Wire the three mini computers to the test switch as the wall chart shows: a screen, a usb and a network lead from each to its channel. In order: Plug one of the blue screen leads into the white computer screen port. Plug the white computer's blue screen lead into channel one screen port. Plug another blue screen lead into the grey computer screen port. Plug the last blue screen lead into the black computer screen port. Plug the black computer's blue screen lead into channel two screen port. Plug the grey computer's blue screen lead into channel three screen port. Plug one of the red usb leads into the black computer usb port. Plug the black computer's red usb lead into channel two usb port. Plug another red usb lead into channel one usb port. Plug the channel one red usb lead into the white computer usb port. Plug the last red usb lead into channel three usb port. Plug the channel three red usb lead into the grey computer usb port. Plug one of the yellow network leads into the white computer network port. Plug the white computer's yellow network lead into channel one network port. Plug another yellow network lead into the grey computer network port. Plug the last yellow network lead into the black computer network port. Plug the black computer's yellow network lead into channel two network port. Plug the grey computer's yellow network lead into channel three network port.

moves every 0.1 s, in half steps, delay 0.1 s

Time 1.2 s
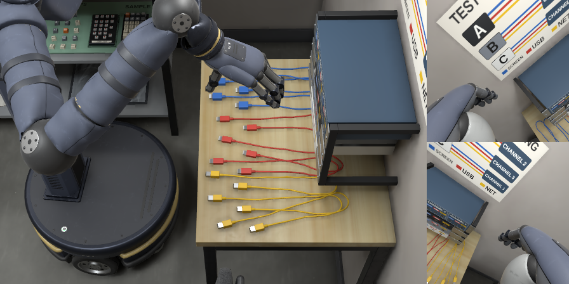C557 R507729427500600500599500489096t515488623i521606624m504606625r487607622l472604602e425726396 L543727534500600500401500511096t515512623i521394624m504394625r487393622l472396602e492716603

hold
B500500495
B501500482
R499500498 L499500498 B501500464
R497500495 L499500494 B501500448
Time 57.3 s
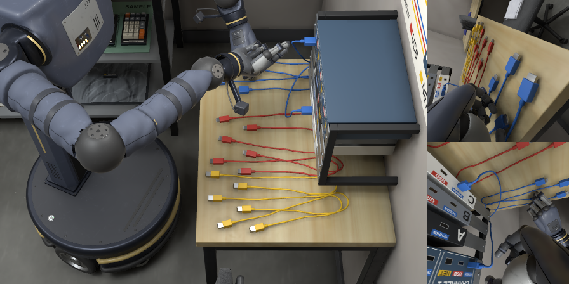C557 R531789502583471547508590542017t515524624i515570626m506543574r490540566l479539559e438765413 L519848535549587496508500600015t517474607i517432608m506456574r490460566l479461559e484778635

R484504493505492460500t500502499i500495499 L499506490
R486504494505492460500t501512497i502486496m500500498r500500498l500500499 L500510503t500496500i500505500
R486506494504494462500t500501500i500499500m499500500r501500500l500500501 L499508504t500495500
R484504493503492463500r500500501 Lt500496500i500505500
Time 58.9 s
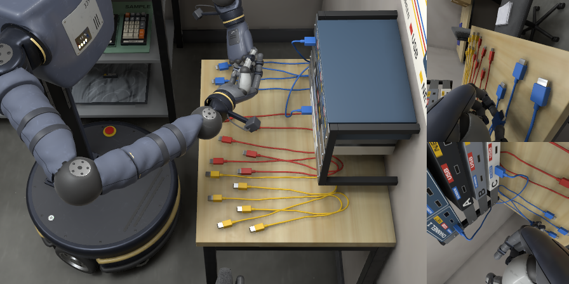C557 R516789497529463588536590526013t515527624i515566626m506544574r490540566l479539560e428765405 L516840530558581495526486595007t518469606i518438609m506456566r491460558l479460553e487776632

R486498492466480503500e507400518 L483486466518530484500m500500497l500499498
R486500492466480500500 L484486465518530484500e535494459
R487508490469478497500 L484486465520530483500e536492457
R490518487473476493500 L483484463520528483500m500499499r499499499l500499499e536490454
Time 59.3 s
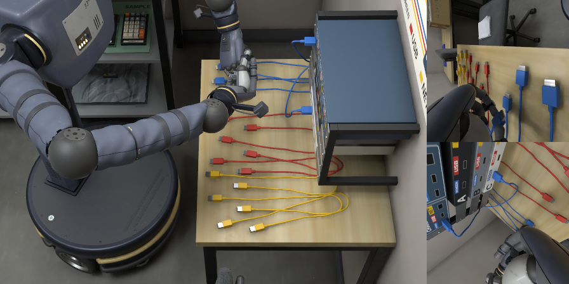C557 R513790496517483597534594511013t515527624i515566626m506544574r490540566l479539560e429748410 L514837524566575493542471586007t518469606i518438609m506456564r491459557l479459551e495776624

R491530486477476489500 L483484463518528484500
R493536485481474485500 L484486465518530484500
R493544485484472482500 L483488466518530484500
R496546484484470479500 L483486466518528484500
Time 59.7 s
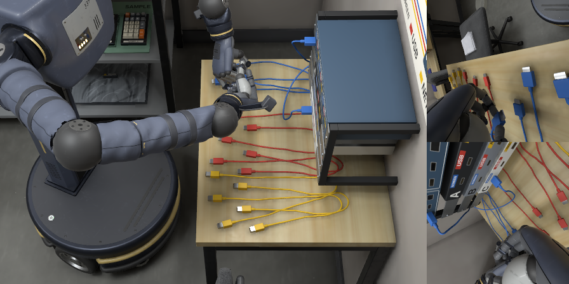C557 R510798492496497600543590504013t515527624i515566626m506544574r490540566l479539560e432750411 L510834516572568488555454570007t518469606i518438609m506455563r490458556l478458551e502774614

R496548484484470479500 L483484466518528484500
R496548484487470479500 L484486465518530484500
R494548486487472479500 L486486466518530484500
R494548486486472477500e518520513 L484486468518528484500
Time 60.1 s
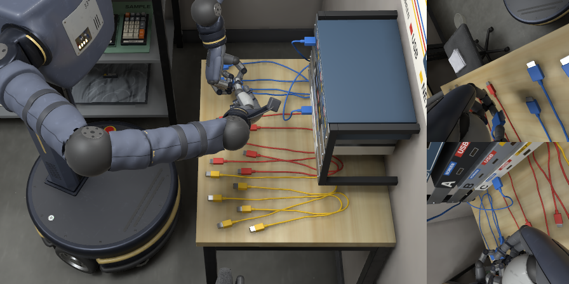C557 R508809489475510596555583506013t515527624i515566626m506544574r490540566l479539560e436757413 L507831508577561480562439550007t518469606i518438609m506455563r490458556l478458551e507770602

R494546486486470477500 L484484468518528484500
R494546486486472480500 L484484468518528484500
R494540489489478483500 L486486466518530484500
R496528490491484489500 L486486466518528484500e509470439
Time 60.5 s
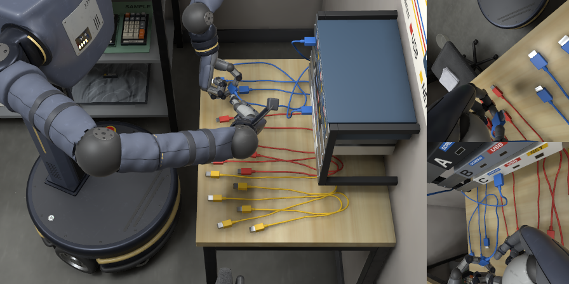C557 R507819486459524588565575510013t515527624i515566626m506544574r490540566l479539560e439761415 L504827501578555471562426527007t518469606i518438609m506455563r490458556l478458551e510766589

R499514496496490493500 L487488473515522487500
L490490482510516490500
L494496492504510496500
hold
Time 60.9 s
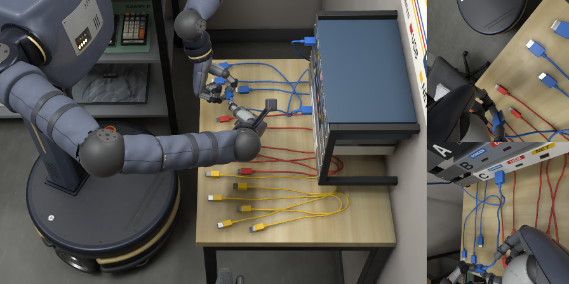C557 R506821485456527586567573512013t515527624i515566626m506544574r490540566l479539560e440762416 L502825496578552465559420513007t518469606i518438609m506455563r490458556l478458551e511762582

hold
hold
R494502511500496497500
R490504524501492493500i499501499
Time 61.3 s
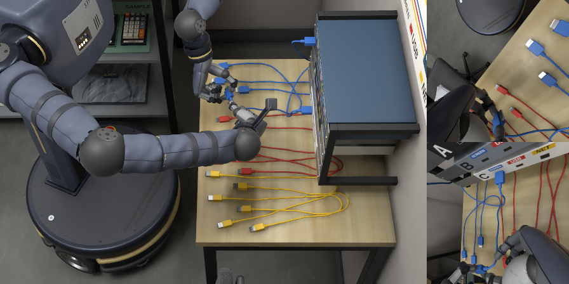C557 R506821486455527585568572512013t515527624i515566626m506544574r490540566l479539560e440762416 L502825496578552465559420513007t518469606i518438609m506455563r490458556l478458551e511762582

R485506535503490491500
R482508538504490493500t500505500i500495500
R483508534i500496500 Lt500494497i502508496r500499500
R486508526t500505500i500496500 Lt500495498
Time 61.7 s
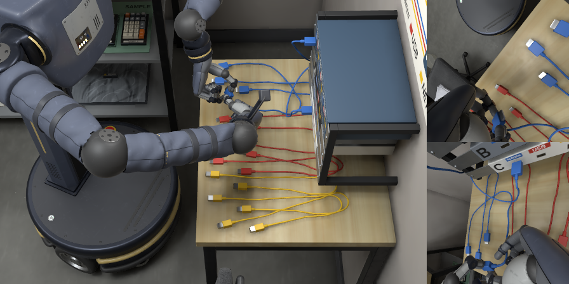C557 R503823493451528583570569519009t515530624i515564625m506543574r490540566l479539560e441764417 L502825496578552465559420513007t518469606i518438609m506455563r490458556l478458551e511762582

R493504513500500500500t500504500i501495500
R496502504t500504500 Li501507497
Rt500504500i501496500 Lt500494497i501508496
Rt500504500i500499500
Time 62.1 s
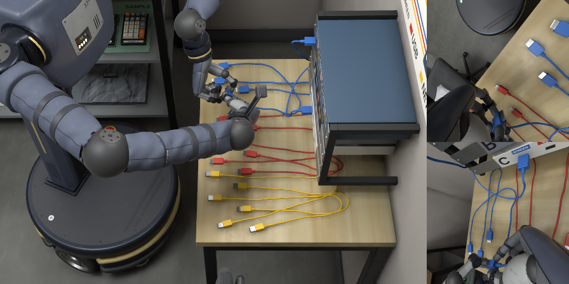C557 R502824495451528583570569518002t515535624i516561626m506544574r490540566l479539560e441764417 L502825497578552465559420513007t518469606i519438608m506455563r490457556l478458551e511762582

Rt500504500 Lt500493497i501509496
R499500501503502500500t500504500 Lt500492497i501510495
Rt501507498i501492498r500500499l500500499 Lt501490496i502512494
Rt502520492i503478492m500500497r500500497l500500497 Lt501492496i502509495
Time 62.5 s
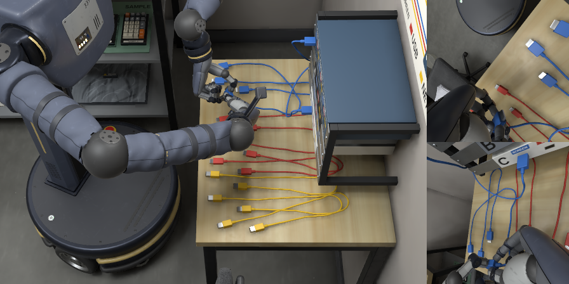C557 R502824495452527583570569519000t515537625i516560626m506544574r490540566l479539560e440765416 L502825497578552465559420513007t518469606i518438608m506455563r490457556l478458551e511762582

Rt504531484i506467484l501500497 Lt500497499i501503499
Rt504533483i507466482m500500497r500500497 Lt500501500i500499500
Rm500500497r500500497l501501497 Lt499503500i499498500
Rm500500497 L500500500499502499500t499504500i499496500
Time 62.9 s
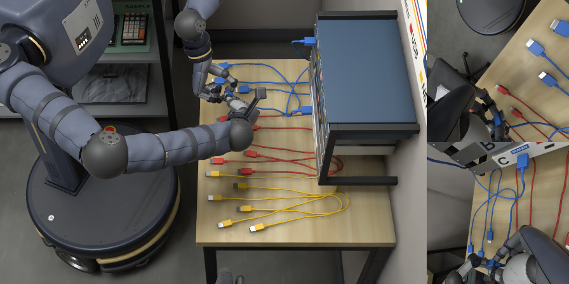C557 R502824495452527583570569519000t515538624i516558625m506544571r490540562l479539557e440765416 L502825496578552465559420513009t519470606i518437608m506455563r490457556l478458551e511762582

Ri507467482m500500497r500500497 Lt499505501i499496500
Rt505533483m500500497r500500497l500500498 L499500501t499506501i499492500m500501505r500500503l500501503
L489494506t499504500i499495499m500500506r500501504
Rm500500497r500501497l500500498 L476484510m500500506r500502507l501502506
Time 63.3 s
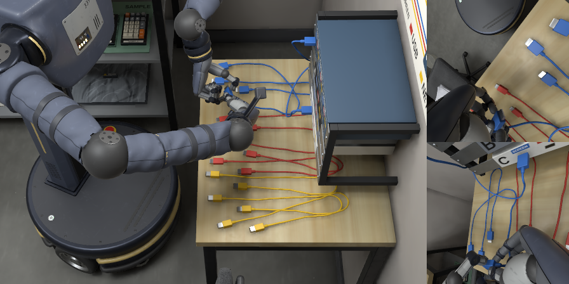C557 R502824495452527583570569519000t516538624i516557625m506545568r490540559l479540553e440765416 L501824497578551464559420513019t517477607i517429608m506456568r490458559l478459553e511762582

L465476516m500500506r500501504l500501503
L461474517503498500500m500501505r500500504
Rm500500497r500501499l500501499 L466478514m500501504r500500502l500500502
L477484509r500500502
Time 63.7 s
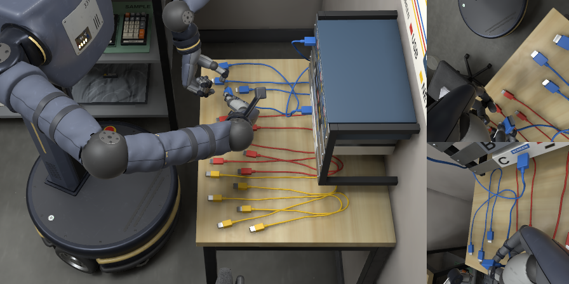C557 R502824495452527583570569519000t516538624i516557625m507545566r490541557l479540552e440765416 L494820500578552465558420512019t517477606i517429607m506456573r490459564l478460556e511759581

L490492504m500500501r500500502
Rm500500498r499501499l500501499 Lr500500502l500500502
Lr500501501
Lr500501501
R500498500501502501500 L499500501499498501500l501500501
